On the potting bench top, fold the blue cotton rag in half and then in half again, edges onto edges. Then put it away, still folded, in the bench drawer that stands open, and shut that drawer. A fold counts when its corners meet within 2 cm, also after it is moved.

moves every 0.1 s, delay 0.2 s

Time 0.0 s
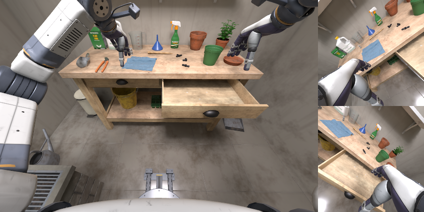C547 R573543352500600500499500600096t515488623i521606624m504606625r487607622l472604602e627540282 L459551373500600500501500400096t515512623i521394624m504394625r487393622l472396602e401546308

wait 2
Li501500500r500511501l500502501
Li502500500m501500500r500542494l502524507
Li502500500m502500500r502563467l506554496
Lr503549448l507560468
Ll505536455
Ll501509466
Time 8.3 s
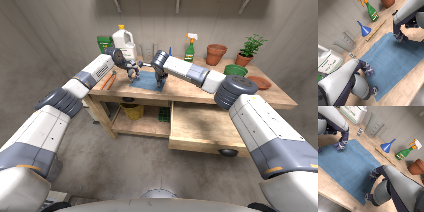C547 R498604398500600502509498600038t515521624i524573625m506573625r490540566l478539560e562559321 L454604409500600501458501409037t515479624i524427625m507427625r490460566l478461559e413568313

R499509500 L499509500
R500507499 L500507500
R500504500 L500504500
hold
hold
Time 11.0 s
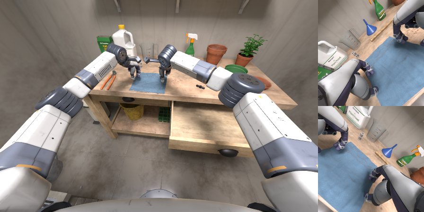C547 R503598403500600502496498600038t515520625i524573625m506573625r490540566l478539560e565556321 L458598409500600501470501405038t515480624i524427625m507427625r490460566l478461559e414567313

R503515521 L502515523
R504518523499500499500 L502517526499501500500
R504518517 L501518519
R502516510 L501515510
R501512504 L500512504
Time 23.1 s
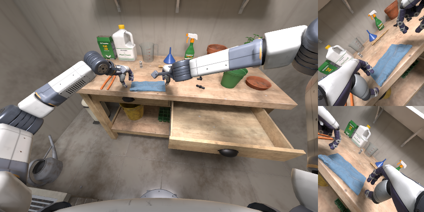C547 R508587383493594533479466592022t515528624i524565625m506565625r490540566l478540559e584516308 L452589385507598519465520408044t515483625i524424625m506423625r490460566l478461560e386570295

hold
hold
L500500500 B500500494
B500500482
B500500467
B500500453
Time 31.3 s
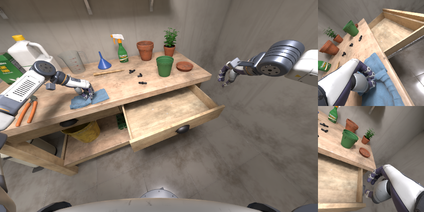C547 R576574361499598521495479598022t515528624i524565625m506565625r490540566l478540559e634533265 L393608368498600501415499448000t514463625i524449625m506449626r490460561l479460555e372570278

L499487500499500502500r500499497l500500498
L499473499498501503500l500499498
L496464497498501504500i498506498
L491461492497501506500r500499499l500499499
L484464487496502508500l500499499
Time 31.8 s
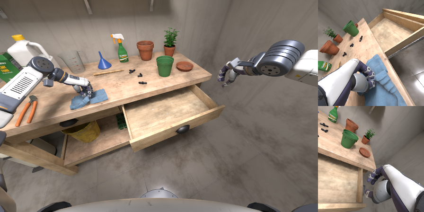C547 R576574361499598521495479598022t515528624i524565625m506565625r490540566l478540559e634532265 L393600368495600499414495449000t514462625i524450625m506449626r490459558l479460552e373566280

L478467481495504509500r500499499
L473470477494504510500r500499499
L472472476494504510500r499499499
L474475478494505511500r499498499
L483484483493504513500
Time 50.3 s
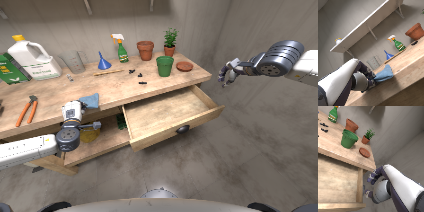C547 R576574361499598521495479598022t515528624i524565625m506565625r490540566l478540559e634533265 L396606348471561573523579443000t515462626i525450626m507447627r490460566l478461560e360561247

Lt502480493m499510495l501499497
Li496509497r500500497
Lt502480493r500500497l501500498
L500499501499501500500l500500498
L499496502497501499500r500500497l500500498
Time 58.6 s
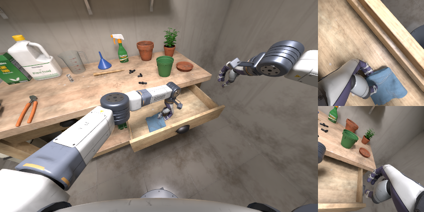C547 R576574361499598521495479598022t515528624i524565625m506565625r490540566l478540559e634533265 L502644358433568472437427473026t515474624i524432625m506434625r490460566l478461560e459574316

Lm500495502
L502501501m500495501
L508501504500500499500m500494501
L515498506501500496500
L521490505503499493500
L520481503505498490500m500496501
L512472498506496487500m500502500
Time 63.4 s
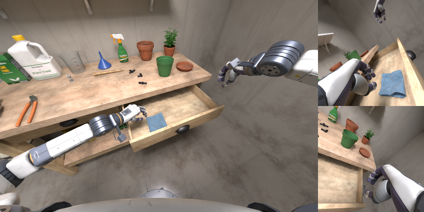C547 R576574361499598521495479598022t515528624i524565625m506565625r490540566l478540559e634533265 L481619340536585539443553437010t515466625i523441625m506441625r490460566l479461559e379601263

L548495475495496504500t500494498i500502499m500502499r500500499l500501500
L548494475495496504500t501493498i500503499m500502499r500499498l500500499
L548495475495496504500t500501501i500500501m500499501r500500497l501499497
L547497476496495504500t499509503i500497501m500496502r500500502l500500501e561523519
L540508478498493503500i500497501r500500502l500500502e552521505
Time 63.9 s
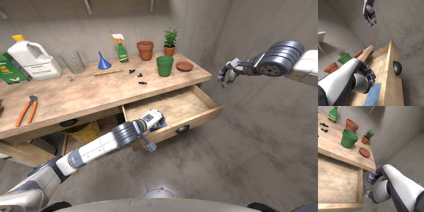C547 R576574361499598521495479598022t515528624i524565625m506565625r490540566l478540559e634532265 L506616327527590534445544428000t516455622i523445624m506446623r490459563l479461557e406619273

L532521479502492500500r500500502l500501502e540523485
L519534483506490497500m500499501r500500501l500500501e519524465
L508542488509488495500r500500501e504521454
L501546493511487494500e497517451
L498545497511488494500e497513455
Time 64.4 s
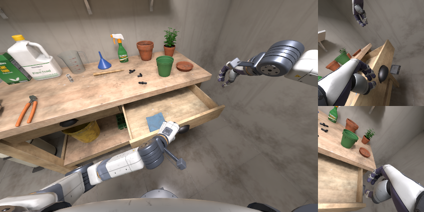C547 R576574361499598521495479598022t515528624i524565625m506565625r490540566l478540559e634532265 L520628318522588543458548423006t515464624i523442625m506442625r490460566l478461559e423630264

L496535503509490496500e499508469
L495524509507492497500e501504483
L493515515505494498500
L491510519504494499500
L490506522503494499500
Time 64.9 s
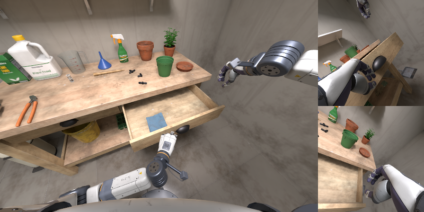C547 R576574361499598521495479598022t515528624i524565625m506565625r490540566l478540559e634533265 L518644321520579558475562425006t515464624i523442625m506442625r490460566l478461559e422634250

L488506526503494499500
L484506535502494499500r500500501
L481506542502493500500e499496517
L478505547502492500500m500497501e499495520
L478504547502492500500e500495519
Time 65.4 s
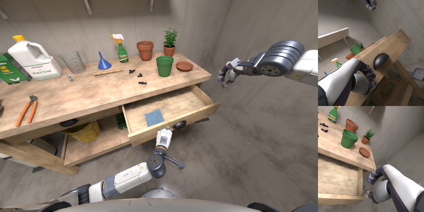C547 R576574361499598521495479598022t515528624i524565625m506565625r490540566l478540559e634533265 L512646335514575565483566427005t515464624i523442625m506445624r490460566l478461559e423633254

L478504547502493500500m500496501e502495518
L479503546502493500500e504495518
L478504546501492500500m500495502e505495519
L479503546501492499500e507495520
L479503546502492499500e508494520
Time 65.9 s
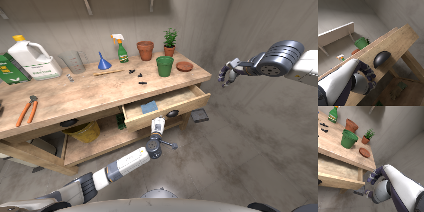C547 R576574361499598521495479598022t515528624i524565625m506565625r490540566l478540559e634533265 L501648357506572569492569428006t515464624i523442625m507444624r490460566l478461559e425631263

L478503546502492500500m500496502e509493520
L478503547502492500500m499496502e510492521
L478503546502492500500e511492522
L479503544502493499500e511491522
L481502539502494499500
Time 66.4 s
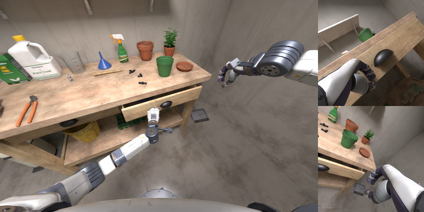C547 R576574361499598521495479598022t515528624i524565625m506565625r490540566l478540559e634533265 L491649379498569572501572431006t515464624i523442625m506442625r490460566l478461559e429628273

L484501531501495500500
L488501524
L490500520m500497501
L490500519
L492500516
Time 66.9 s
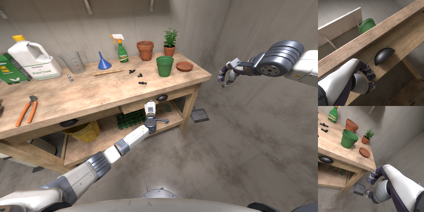C547 R576574361499598521495479598022t515528624i524565625m506565625r490540566l478540559e634533265 L485650393494567574506574433007t515464624i523442625m506442626r490460566l478461559e433624280

L494500511
L498499505m500501499
Lm500502499
hold
hold
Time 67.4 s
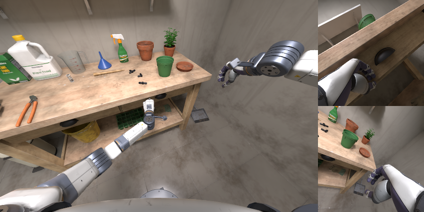C547 R576574361499598521495479598022t515528624i524565625m506565625r490540566l478540559e634533265 L482650397493568573506574433007t515464624i523442625m506442625r490460566l478461559e434623283

Lm501500500
hold
L501500496t500512500i500488500m501485500
L503498489t500524500i500476500m501475499
L505497478t500530500i500474501m501466499
L507495467t500522500i500479500m499474499e488510481
L508495459m499490500e486511477
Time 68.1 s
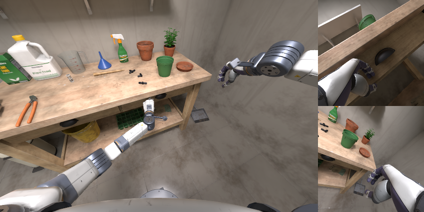C547 R576574361499598521495479598022t515528624i524565625m506565625r490540566l478540559e634533265 L483649394493568573506574433041t515481625i524425626m508424625r490460566l478461559e432625279

L509494456m499500501e488511475
L509494456e491511474
L510494456m500502501e493510474
L508495462m500501500e495508478
L506496472e496505484
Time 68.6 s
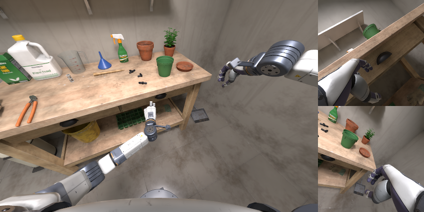C547 R576574361499598521495479598022t515528624i524565625m506565625r490540566l478540559e634533265 L488646373494568573506574432073t515497625i524409626m507408625r490460566l478461559e427630267

L504498483
hold
hold
hold
hold
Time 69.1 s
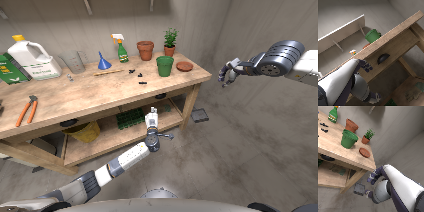C547 R576574361499598521495479598022t515528624i524565625m506565625r490540566l478540559e634533265 L490645362493568573506574433073t515497625i524409626m507409625r490460566l478461559e426632262

hold
hold
hold
hold
hold
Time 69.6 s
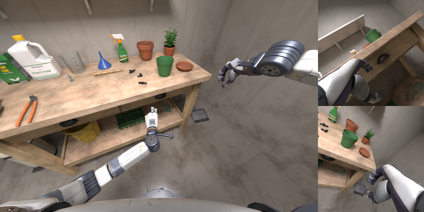C547 R576574361499598521495479598022t515528624i524565625m506565625r490540566l478540559e634533265 L490645362493568573506574432073t515497625i524409626m507409625r490460566l478461559e426632262

hold
hold
hold
hold
hold
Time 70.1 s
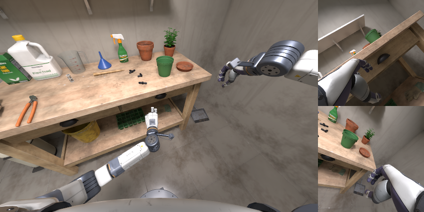C547 R576574361499598521495479598022t515528624i524565625m506565625r490540566l478540559e634533265 L490645362493568573506574432073t515497625i524409626m507409625r490460566l478461559e426632262

done
